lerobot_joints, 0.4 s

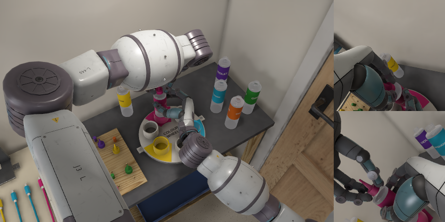R joints 38 5 -41 100 -42 -48 137, 771 124 938, 73 66 -20, 67 -74 -1, 39, tips 22 28 153, 34 88 154, 9 88 154. L joints 118 27 -110 92 69 -98 134, 781 130 991, 0 -1 -100, -38 -93 1, 16, tips 22 -40 152, 34 -74 154, 9 -78 154. Torso joints 495. Base. Camera 129 215 1757, 58 -10 -81, -18 -98 -1
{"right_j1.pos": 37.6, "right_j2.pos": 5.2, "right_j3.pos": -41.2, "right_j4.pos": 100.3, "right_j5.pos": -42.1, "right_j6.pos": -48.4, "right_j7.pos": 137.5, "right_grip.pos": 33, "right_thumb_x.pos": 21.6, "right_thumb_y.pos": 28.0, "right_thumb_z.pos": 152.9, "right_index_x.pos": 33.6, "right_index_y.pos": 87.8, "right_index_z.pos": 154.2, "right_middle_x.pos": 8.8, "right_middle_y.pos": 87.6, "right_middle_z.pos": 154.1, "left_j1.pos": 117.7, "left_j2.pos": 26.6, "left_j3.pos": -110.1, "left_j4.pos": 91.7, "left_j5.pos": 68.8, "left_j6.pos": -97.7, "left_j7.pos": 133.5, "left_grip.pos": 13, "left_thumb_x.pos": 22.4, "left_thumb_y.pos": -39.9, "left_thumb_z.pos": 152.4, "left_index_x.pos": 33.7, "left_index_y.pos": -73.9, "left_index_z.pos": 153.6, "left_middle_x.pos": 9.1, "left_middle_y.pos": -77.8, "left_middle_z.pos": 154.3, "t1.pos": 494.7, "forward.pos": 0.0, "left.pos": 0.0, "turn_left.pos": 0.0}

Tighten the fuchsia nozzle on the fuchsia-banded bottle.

{"right_j1.pos": 37.8, "right_j2.pos": 5.2, "right_j3.pos": -41.2, "right_j4.pos": 100.4, "right_j5.pos": -42.0, "right_j6.pos": -48.6, "right_j7.pos": 137.3, "right_grip.pos": 20, "right_thumb_x.pos": 23.6, "right_thumb_y.pos": 53.8, "right_thumb_z.pos": 146.0, "right_index_x.pos": 32.3, "right_index_y.pos": 74.9, "right_index_z.pos": 151.2, "right_middle_x.pos": 8.2, "right_middle_y.pos": 75.7, "right_middle_z.pos": 150.3, "left_j1.pos": 121.0, "left_j2.pos": 35.6, "left_j3.pos": -113.6, "left_j4.pos": 102.8, "left_j5.pos": 56.6, "left_j6.pos": -75.7, "left_j7.pos": 104.2, "left_grip.pos": 1, "left_thumb_x.pos": 24.5, "left_thumb_y.pos": -70.0, "left_thumb_z.pos": 140.5, "left_index_x.pos": 30.7, "left_index_y.pos": -59.8, "left_index_z.pos": 148.6, "left_middle_x.pos": 8.1, "left_middle_y.pos": -59.8, "left_middle_z.pos": 146.3, "t1.pos": 493.2, "forward.pos": 0.0, "left.pos": -0.1, "turn_left.pos": 0.0}
